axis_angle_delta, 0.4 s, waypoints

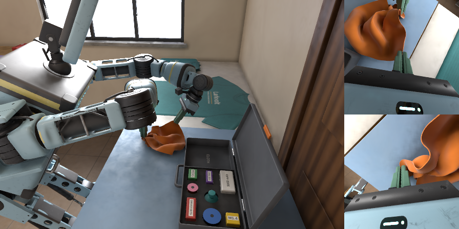R 395 67 13, 1 -1 -100, 85 -52 2, 2. L 546 107 55, -54 -4 -84, -10 99 1, 2. Base. Camera 458 -780 603, 6 86 -50, 100 -8 0

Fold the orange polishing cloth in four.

right position: 0.1 -0.2 0.1; rotation: 0.81 -0.07 0.58 0.9
left position: 0.1 0.0 0.2; rotation: 0.02 0.31 0.95 0.8; gripper: 0.0
base: 0.0 0.0 0.0
